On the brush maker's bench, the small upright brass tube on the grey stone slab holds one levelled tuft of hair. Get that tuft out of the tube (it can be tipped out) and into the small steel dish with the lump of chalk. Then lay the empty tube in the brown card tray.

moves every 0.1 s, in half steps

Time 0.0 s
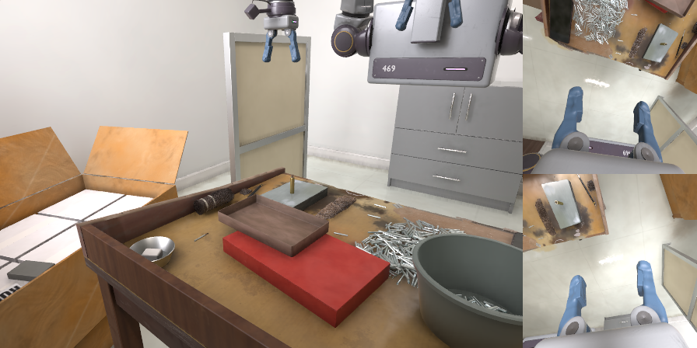C521 R511508464500600500421500561072e564432493 L572494407500600500421500561072e629438421

hold
B500498504
B501493515
B501487529
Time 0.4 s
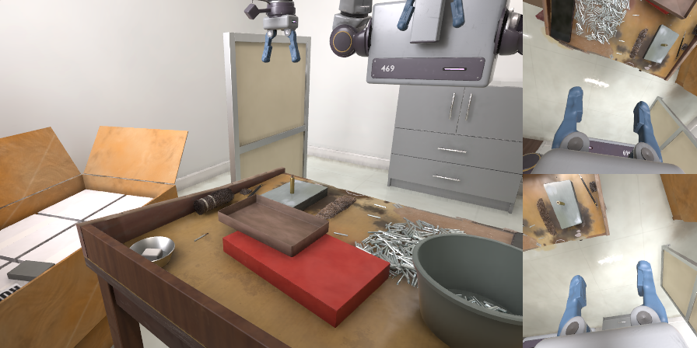C521 R511508462500600500419500559072e563432492 L573494407500600500419500559072e629438422

B502480543
B503474555
B504470564
B504468570
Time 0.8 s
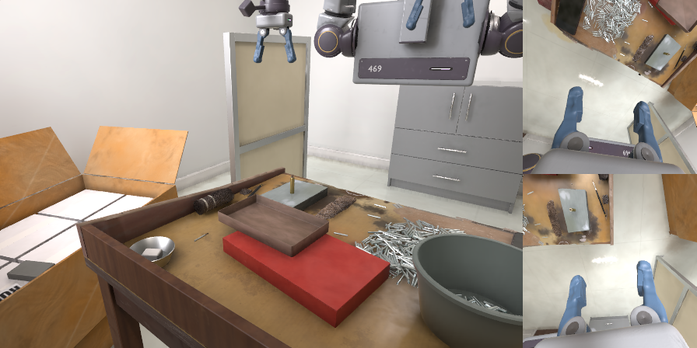C521 R506508450500600500410500544072e554432489 L577494406500600500410500544072e630438430

B505467573
B505467573
B504469569
B504472562
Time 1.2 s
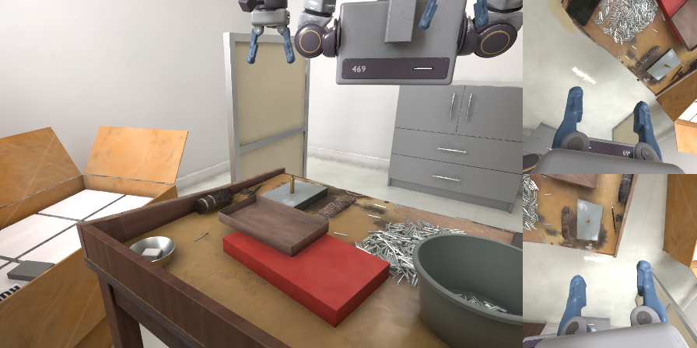C521 R504508434500600500403500524072e542432482 L583494406500600500403500524072e630438441

B503476553
B502481541
B501488527
B501495513
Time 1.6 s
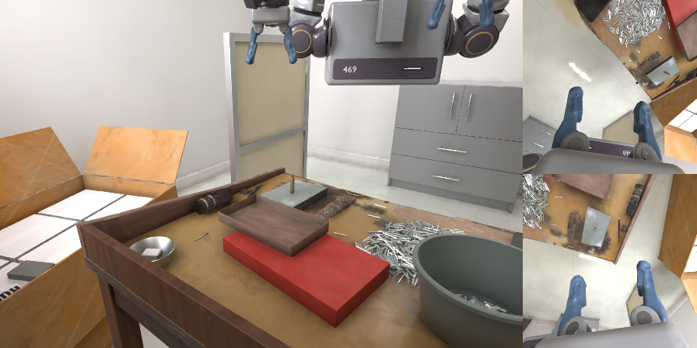C521 R504508426500600500401500514072e536432477 L585494407500600500401500513072e628438448

hold
hold
hold
hold
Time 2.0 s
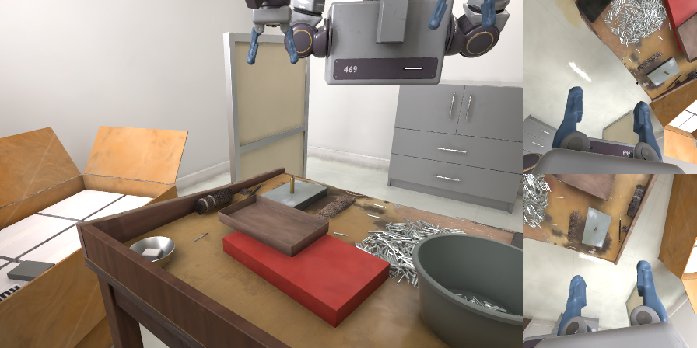C521 R505508425500600500401500513072e536432477 L586494407500600500401500513072e628438448

hold
R507512498497502503500
R514526496495506503500
R526550490489512507500
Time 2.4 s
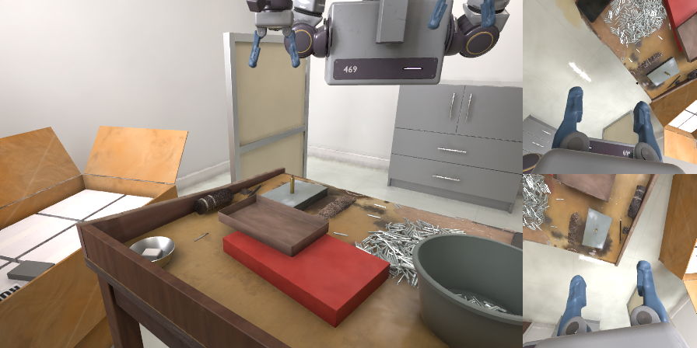C521 R506511425499600498401499515072e537432477 L586494407500600500401500513072e628438448

R536572485484518510495e529510487
R541590482477522515500e523510488
R544600482473526517489e510508485
R541600482469528519500e505510475
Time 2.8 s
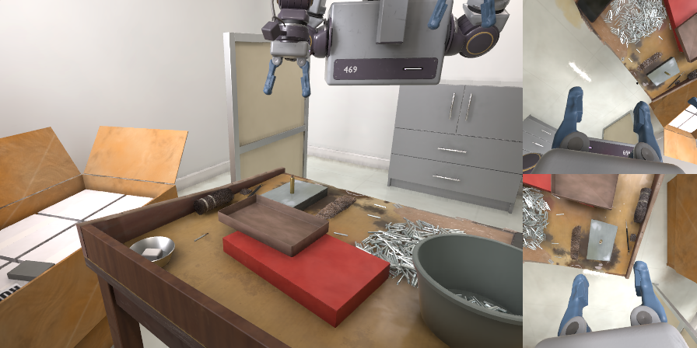C521 R512524422491599489404495526064e541434474 L586494407500600500401500513072e628438448

R536590485471526520500e498512467
R525562489477518515500e469504475
Re432494485
Re403492495
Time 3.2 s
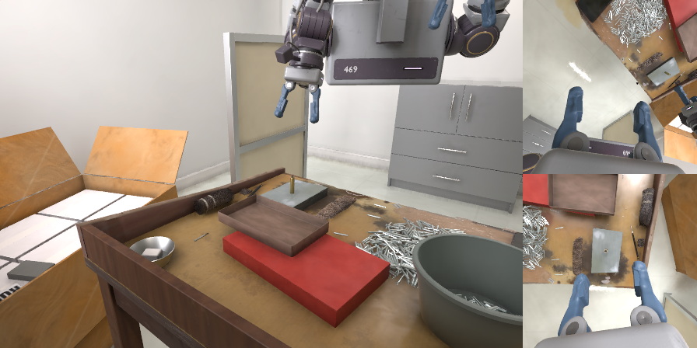C521 R517536420481595477408491539061e537435469 L586494407500600500401500513072e628438448

Re389496497
Re386508494
Re387518490
Re391528485
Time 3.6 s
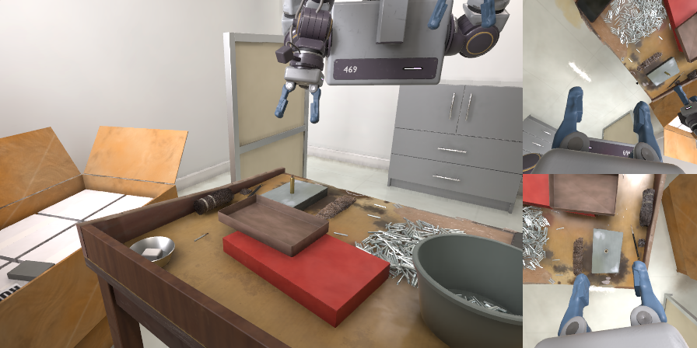C521 R517536420481595477408491538061e518435469 L586494407500600500401500513072e628438448

R503514497495506503494e425534469
R508538494487516510500e485534446
R513558490477524515488e543536426
R516564490472528518500e579540417
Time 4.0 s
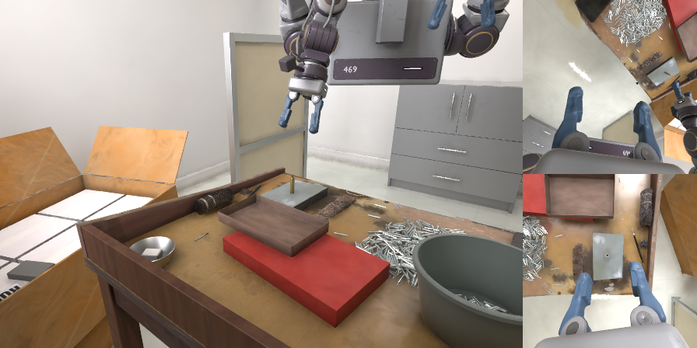C521 R518542419473592472413489548049e512440461 L586494407500600500401500513072e628438448

R513562490469530519491
R509558492468530520500
R508554494468528520495
R505548494469528519500e601572443
